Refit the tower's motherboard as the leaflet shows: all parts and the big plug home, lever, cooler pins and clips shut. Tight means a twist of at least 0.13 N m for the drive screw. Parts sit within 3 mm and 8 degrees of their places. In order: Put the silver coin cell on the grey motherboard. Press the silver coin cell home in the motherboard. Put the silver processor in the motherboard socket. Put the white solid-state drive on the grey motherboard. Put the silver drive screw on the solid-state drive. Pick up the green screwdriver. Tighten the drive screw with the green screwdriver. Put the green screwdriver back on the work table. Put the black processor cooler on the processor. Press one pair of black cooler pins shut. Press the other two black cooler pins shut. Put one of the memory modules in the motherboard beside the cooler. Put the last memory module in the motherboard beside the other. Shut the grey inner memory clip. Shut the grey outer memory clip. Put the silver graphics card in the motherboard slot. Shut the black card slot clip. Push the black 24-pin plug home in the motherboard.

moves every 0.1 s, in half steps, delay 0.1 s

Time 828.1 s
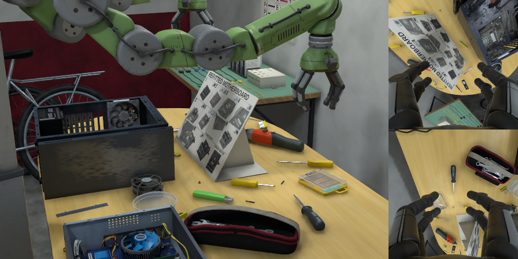C520 R578607590500600500402500482054t518465647i518535647m482535647r482465647e505563569 L500584712500600500405499532093t518554647i518446647m482446646r482554647e438543670

hold
hold
hold
hold
hold
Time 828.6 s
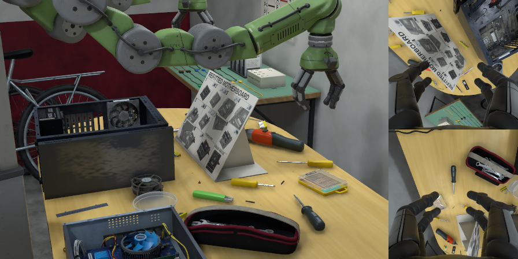C520 R578606591500600500402500482054t518465647i518535647m482535647r482465647e506563568 L500584713500600500405500532093t518554647i518446647m482446646r482554647e439543670

hold
hold
hold
hold
R496502499 L496504499
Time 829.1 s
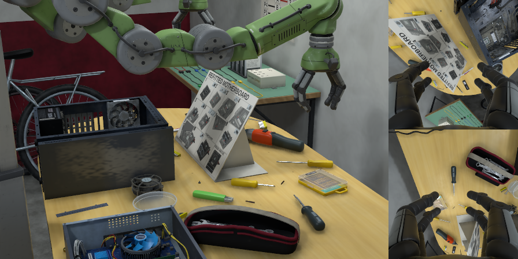C520 R578606590500600500402500482054t518465647i518535647m482535647r482465647e506563568 L500584712500600500405500532093t518554647i518446647m482446646r482554647e439543670

R495514497e502514502 L495514497e505516503
R496526499e504526501 L497526496e505528503
R498536498e504534501 L498536498e505536503
R498542500e502540502 L498544500e505544503
R496548501e502544502 L496548501e503548504
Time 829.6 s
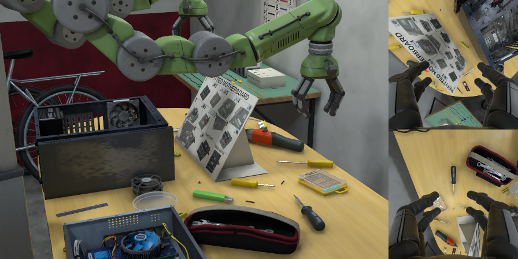C520 R578611590500600500402500482054t518465647i518535647m482535647r482465647e506569568 L500588712500600500405500532093t518554647i518446647m482446646r482554647e439549670

R496544501e502544502 L496546499e502546502
R496542499e502544502 L496542499e502544502
R496540499e502542502 L496542499e505544503
R496540499e502540502 L496540499e505542503
R496540499e502540502 L496540499e505542503
